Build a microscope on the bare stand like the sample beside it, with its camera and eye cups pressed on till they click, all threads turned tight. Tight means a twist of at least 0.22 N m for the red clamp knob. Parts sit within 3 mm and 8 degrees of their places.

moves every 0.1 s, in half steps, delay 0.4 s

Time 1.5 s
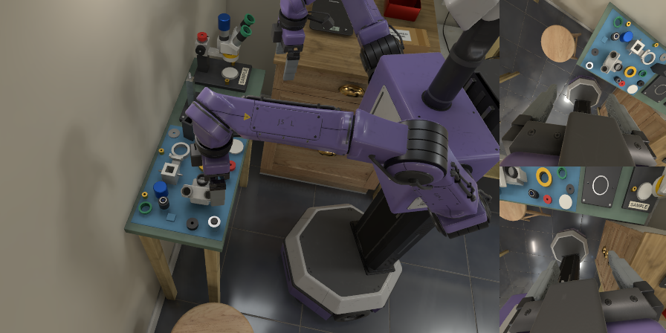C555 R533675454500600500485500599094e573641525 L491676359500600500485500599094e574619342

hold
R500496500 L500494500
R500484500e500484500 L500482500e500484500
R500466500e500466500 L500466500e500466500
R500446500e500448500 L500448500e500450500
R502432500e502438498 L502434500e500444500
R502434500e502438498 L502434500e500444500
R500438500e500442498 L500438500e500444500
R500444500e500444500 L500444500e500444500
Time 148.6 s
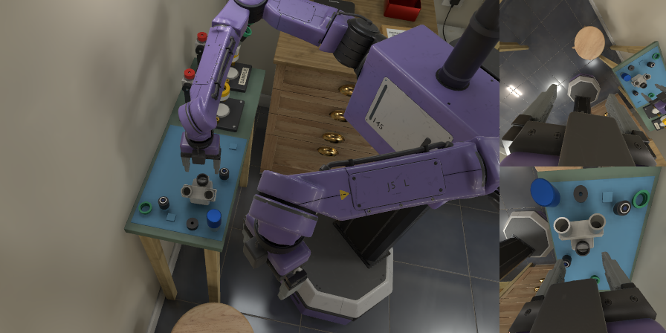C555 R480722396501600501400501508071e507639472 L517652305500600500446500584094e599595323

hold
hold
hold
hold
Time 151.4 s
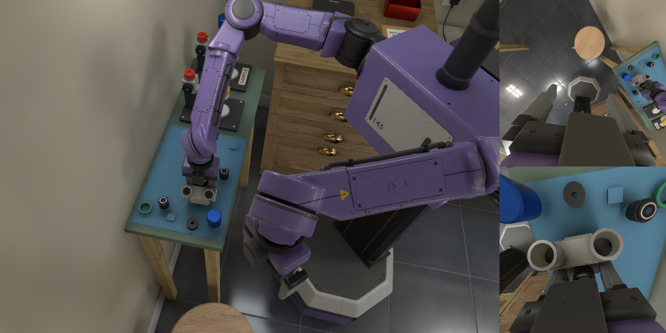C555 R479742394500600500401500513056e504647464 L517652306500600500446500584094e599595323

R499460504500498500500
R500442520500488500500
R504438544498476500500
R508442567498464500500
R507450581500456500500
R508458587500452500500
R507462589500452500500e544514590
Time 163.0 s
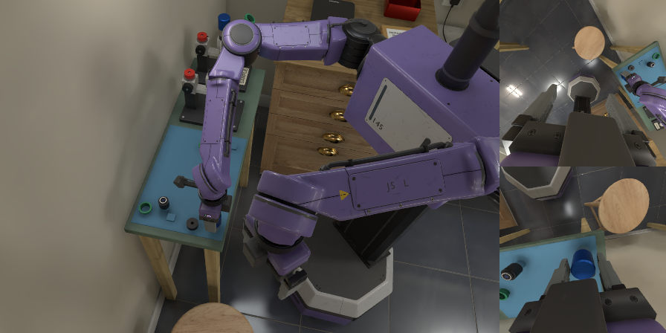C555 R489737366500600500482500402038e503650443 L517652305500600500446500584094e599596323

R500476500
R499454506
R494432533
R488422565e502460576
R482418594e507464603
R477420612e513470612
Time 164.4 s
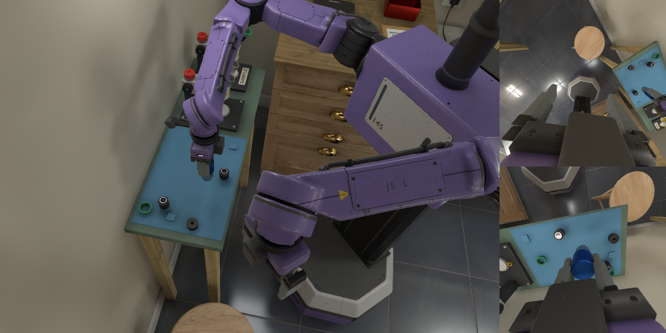C555 R483711395500600499482499402038e507640472 L517652305500600500446500584094e599595323

R502454639
R506458640
R508460640
R508462640
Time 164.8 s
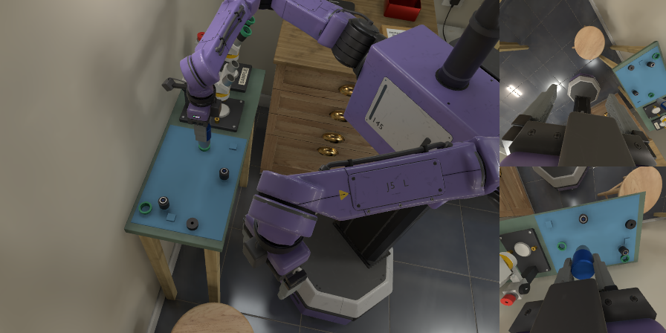C555 R480701416500600499482499402038e516641490 L517652306500600500446500584094e599595323

R507464642502498500500
R507464642
R508466636e574542539
R508466626
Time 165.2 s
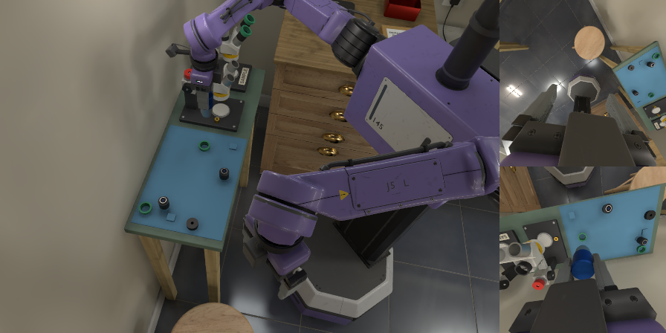C555 R481694438500600499482499402038e528648505 L517652306500600500446500584094e599595323

R507474609
R505480591
R505496560
R501510535
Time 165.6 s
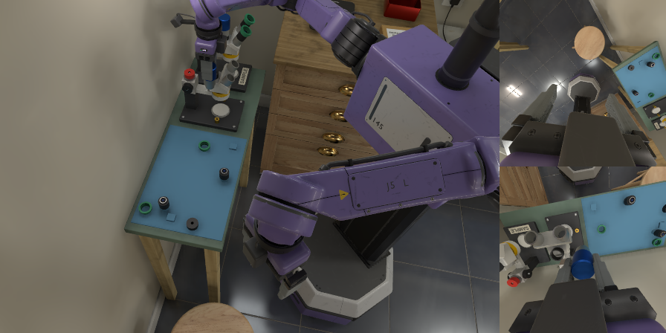C555 R482688460499600499483499401038e541657513 L517652306500600500446500584094e599595323

R501514515
hold
hold
hold
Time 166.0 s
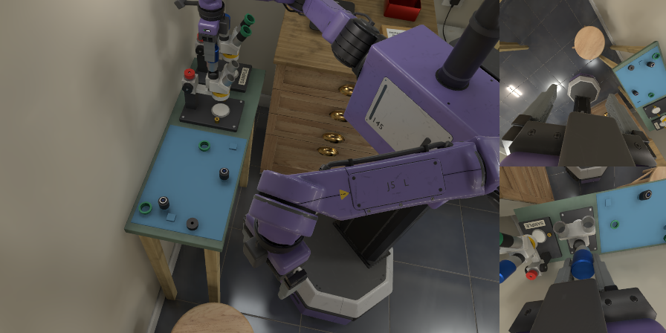C555 R483686474499600500483499401038e549660516 L517652306500600500446500584094e599595323

hold
hold
hold
R500500500
R502504502
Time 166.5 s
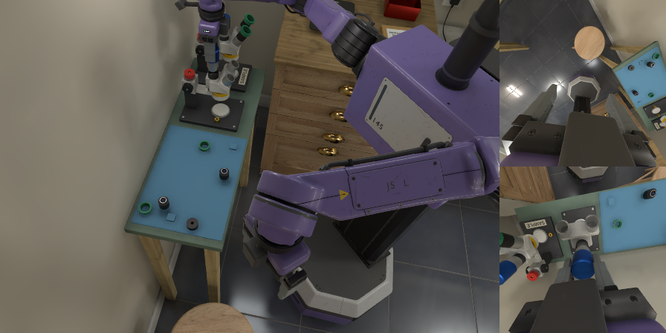C555 R483688475500600500483500401038e550661516 L517652306500600500446500584094e599595323

R504508503500500498500
R504512501
R502514500
R500514500
R500514500
R500514500
R502516498
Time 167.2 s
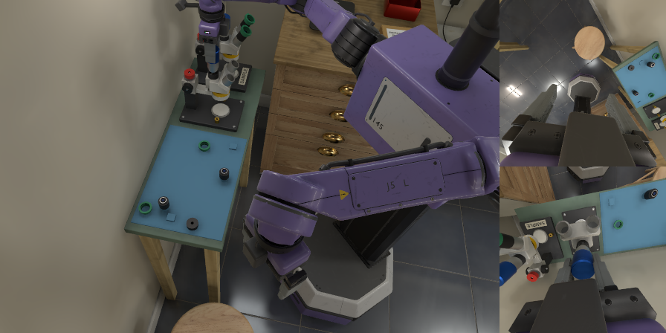C555 R483689475500600500483500401038e550662517 L517652306500600500446500584094e599595323

R500516500
R500514500
R500512500
hold
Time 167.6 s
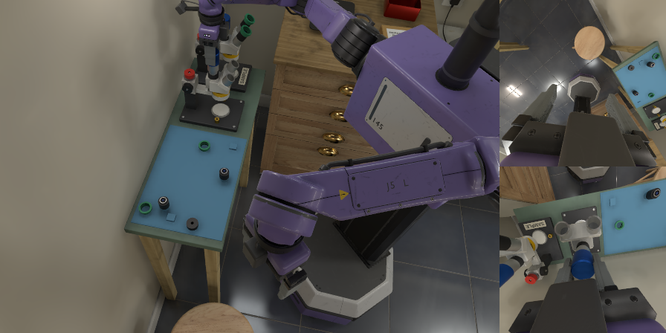C555 R483691475501600500483500401038e551663517 L517652305500600500446500584094e599595323

hold
hold
hold
R502502500500500500511
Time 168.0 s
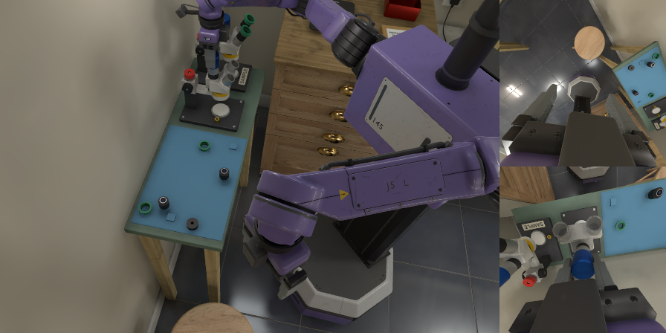C555 R483694475501600500483500401038e551664517 L517652306500600500446500584094e599595323

hold
hold
hold
R500494500
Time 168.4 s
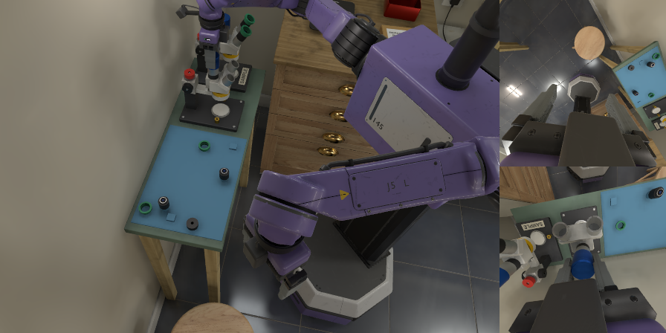C555 R483694475500600500483500401038e551664517 L517652305500600500446500584094e599595323

R500474498
R500448498
R499422496
R498418487504502501500
R497448463515506505500
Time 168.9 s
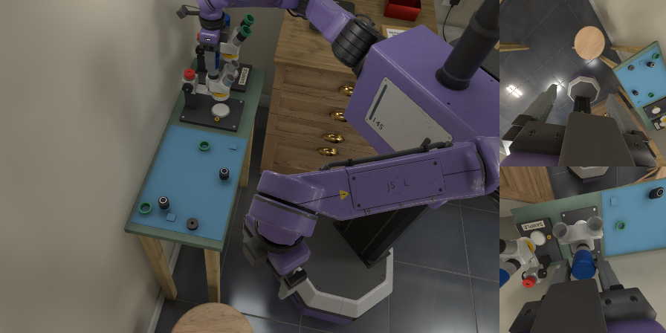C555 R483694475500600500483500401049e552664517 L517652306500600500446500584094e599595323

R496488436529512508500
R494524413538514513500
R493542401541514518500
R491550397543514522500
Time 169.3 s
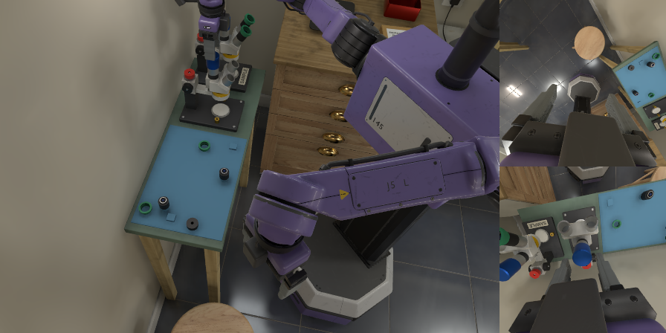C555 R483683474500600501482501402049e549660516 L517652306500600500446500584094e599595323

R492552395540512526500
R492552393539508532500
R491552390536506535500
R491550390531502539500
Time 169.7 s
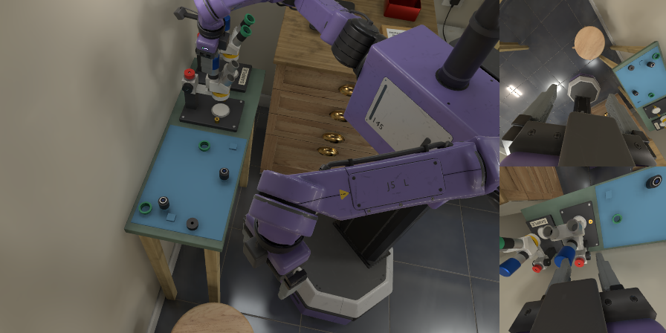C555 R482686461494597522474519405049e539653513 L517652305500600500446500584094e599595323

R489550388529498542500
R489550388524492543500
R487550386520488545500
R487552386514484545500
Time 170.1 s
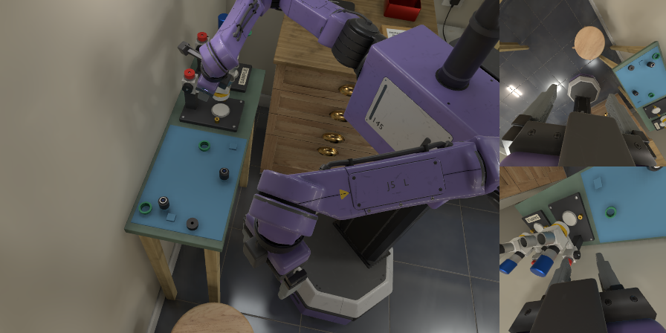C555 R480694444479588543465534413049e524647501 L517652306500600500446500584094e599595323

R488554384509480547500e453500363
R486556383503476545500
R486556383498472542500
R486560381492468539500
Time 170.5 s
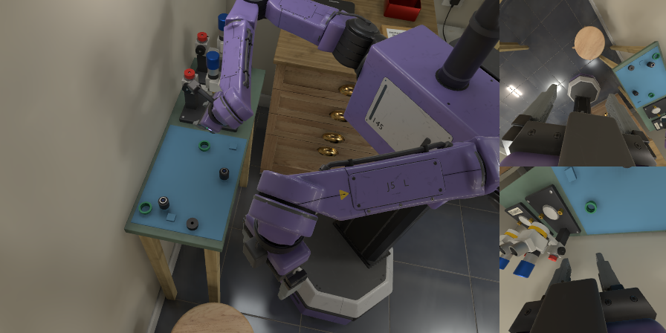C555 R478702426458574554459537417049e510643481 L517652305500600500446500584094e599595323

R488562382489464537500e493556411 Le500500502
R489564380484462531500e499562420
R490564380480460529500e505566434
R491564378477458524500
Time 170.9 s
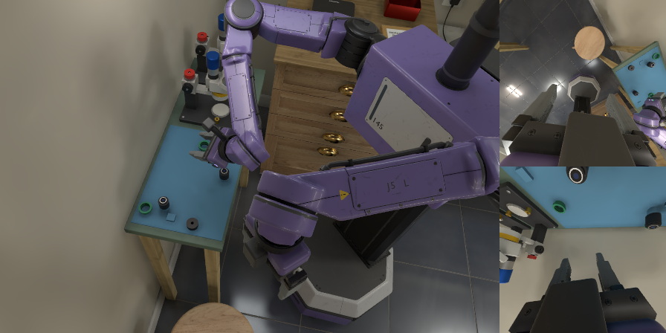C555 R476711407435559549462530413049e503644459 L517652305500600500446500584094e599595323

R492564380475458522500
R493566389475460515500
R494566403477464512500e513538454
R494560434
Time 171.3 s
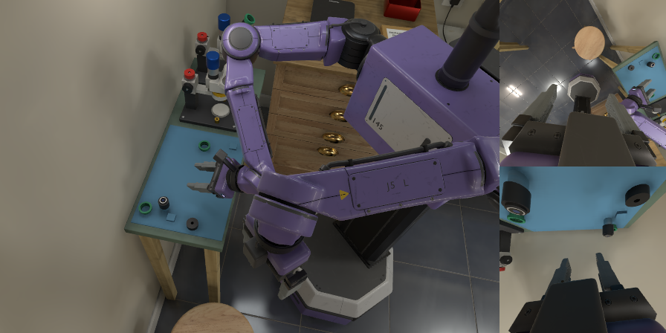C555 R474722388418549529476516404049e503653445 L517652305500600500446500584094e599596323

R497550465
R496532487498494502500
hold
hold
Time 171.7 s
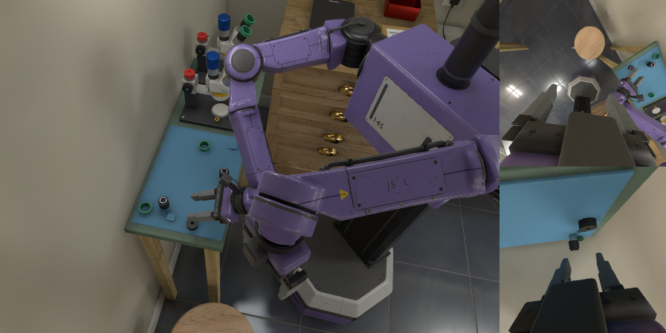C555 R474732371410543506495502400049e505660435 L517652305500600500446500584094e599595323

hold
hold
hold
hold
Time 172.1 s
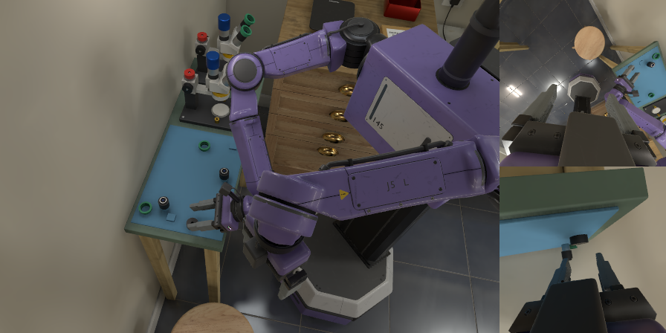C555 R473738368409542501499500400049e506664432 L517652305500600500446500584094e599595323

R500510502
R500520502
R500534500
R498540500
R498538500e507524493
R500530500
hold
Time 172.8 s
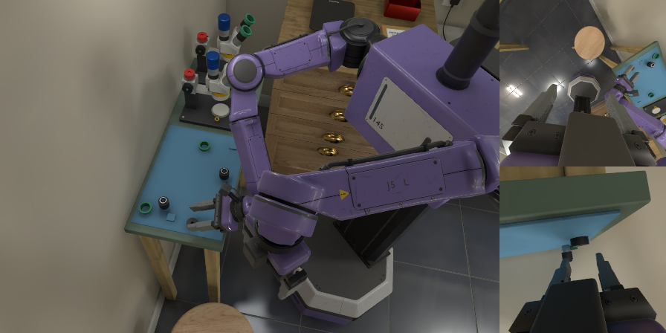C555 R473739368409542501499500400049e506665432 L517652305500600500446500584094e599595323

R500508500
R500502500498500500500
R500502500
hold
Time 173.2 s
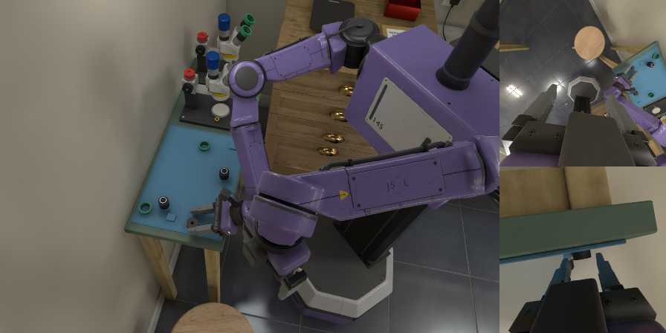C555 R473745368409542501499500400049e507668430 L517652305500600500446500584094e599595323

hold
R500500500500500500460
R500500500500500500460
R500500500500500500465
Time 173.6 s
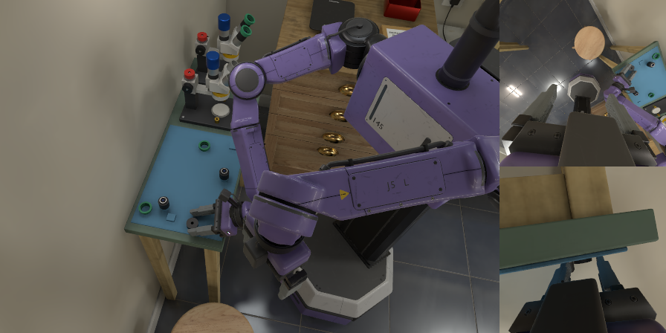C555 R473746368409542501499500400049e508669430 L517652305500600500446500584094e599595323

hold
hold
hold
R500478500
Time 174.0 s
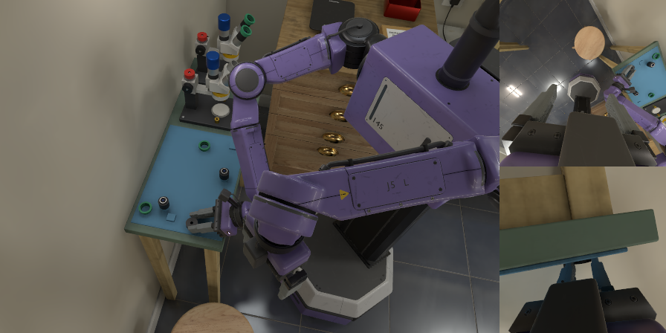C555 R473746368409542501499500400032e508669430 L517652305500600500446500584094e599595323

R500452502
R499418504495506495500e482454531
R500392508488512489500e479444545
R501374515481520484500e479436555
R501366516477524483500e482436560
R501362516475526481500e487436557
R501362516475526481500e490436553
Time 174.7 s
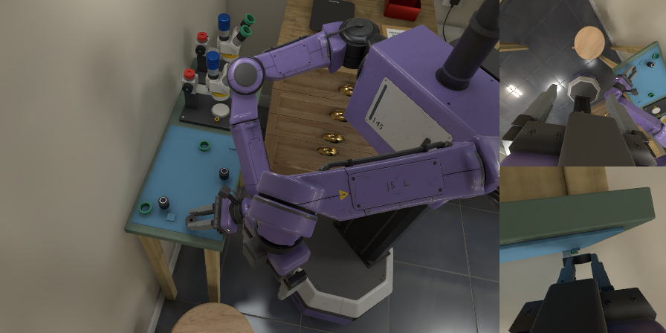C555 R473740368410543501498499400032e506665432 L517652305500600500446500584094e599595323

R501360516476526479500e497434548 Le500496500
R502362519476526479500e500436545
R503364527474528479500e503438549
R503372539472528476500e507442558
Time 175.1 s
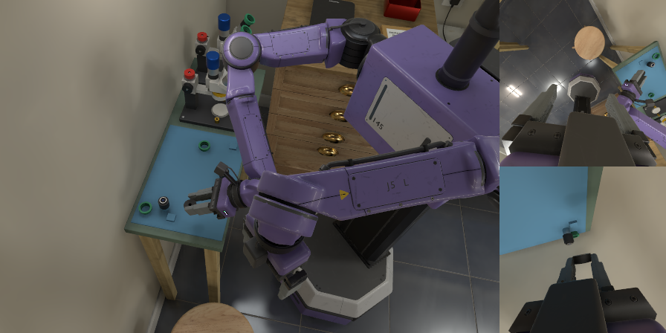C555 R473720370415552505487488402032e503655441 L517652306500600500446500584094e599595323

R500390563470530476500
R498414587470530476500
R495444613470530476500
R494470629472530476500e535506635
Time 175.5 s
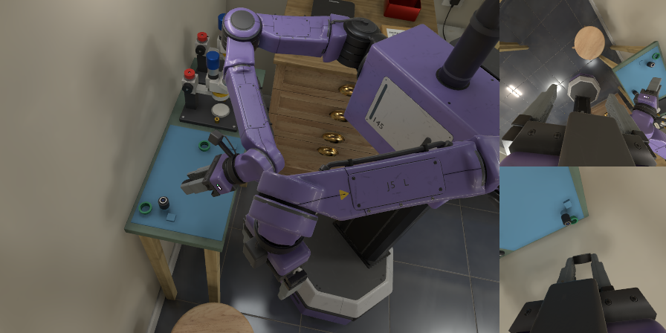C555 R473698373422562509471477407032e503645449 L517652305500600500446500584094e599595323

R494490639474528477500
R493498641474528477500
R493502643474528479500
R495504644474528479500
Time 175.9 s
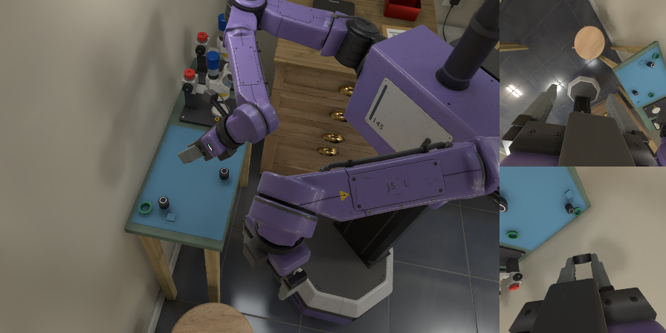C555 R473683385433573509453467418032e505638464 L517652305500600500446500584094e599595323

R495504644476526479500
R495504642476526479500
R493504641476526479500
R494504639476526479500
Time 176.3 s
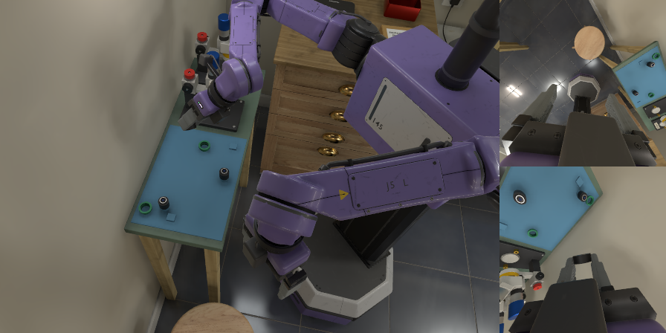C555 R472681407444582507438463431032e513642487 L517652306500600500446500584094e599596323

R494504639476526479500
R494502639476526479500e591530554
R494502639474526479500e587530543
R494502639474526479500e577524533
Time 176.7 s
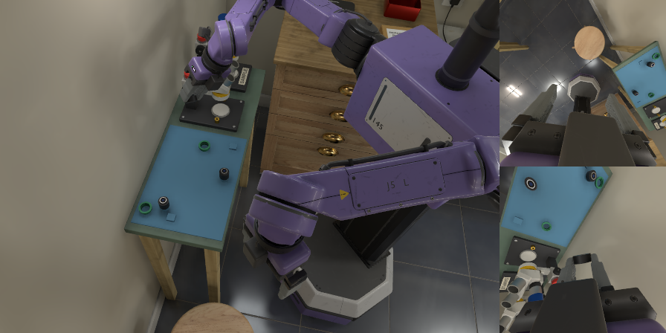C555 R471682430454589502425462446032e528648505 L517652306500600500446500584094e599596323

R494502639476526479500
R494502637476526479500
R494510635474526479500
R495522631472528476500
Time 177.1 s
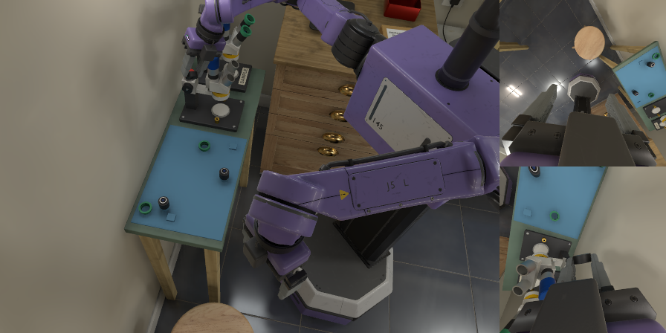C555 R469682452465593495414465463032e544654515 L517652306500600500446500584094e599596323

R496548617472530476500
R497574599472530476500
R498600573472530476500
R498618551474528479500
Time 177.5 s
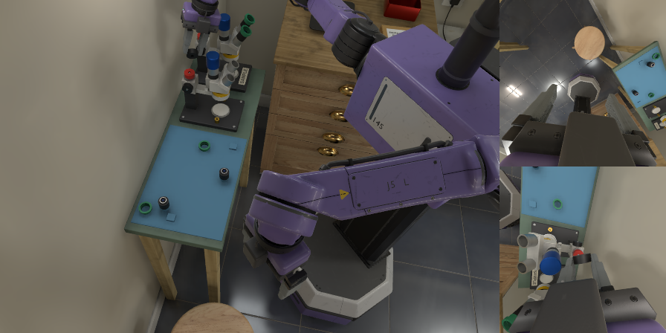C555 R468683475475596485406472481032e553657518 L517652306500600500446500584094e599595323

R500624533476526479500
R500618522477524481500
R501602515481520484500
R501582506486516489500
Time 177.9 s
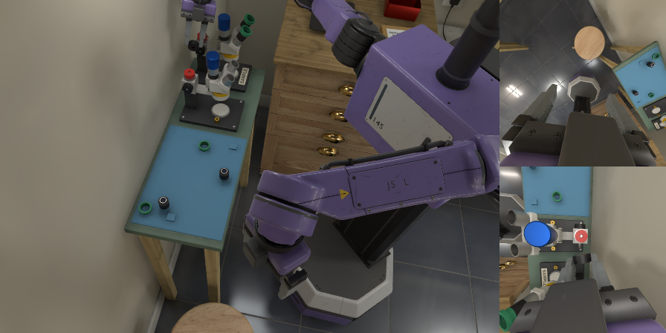C555 R468693492484595473401484500032e557659519 L517652306500600500446500584094e599595323

R499554494491510494500
R497530485
R497512483
hold
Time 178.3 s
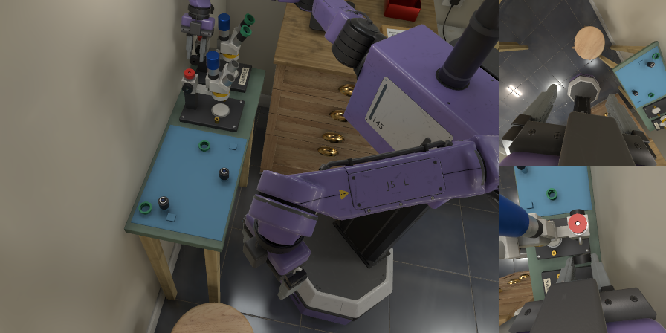C555 R467712496491592461401496515032e556661519 L517652306500600500446500584094e599595323

hold
hold
hold
hold
